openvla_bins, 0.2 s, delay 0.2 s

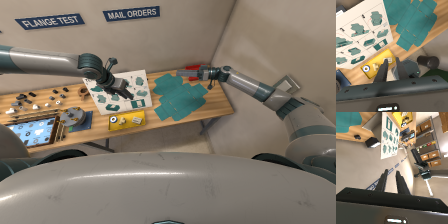R 63 -233 667, -98 -9 18, -20 53 -83, 28. L -227 -86 646, 19 29 94, 96 16 -25, 28. Base. Head 1 63. Camera 831, 0 -45 -89

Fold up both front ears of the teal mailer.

144 126 150 96 134 167 16 140 137 146 133 134 123 15 128 128 128 128 128
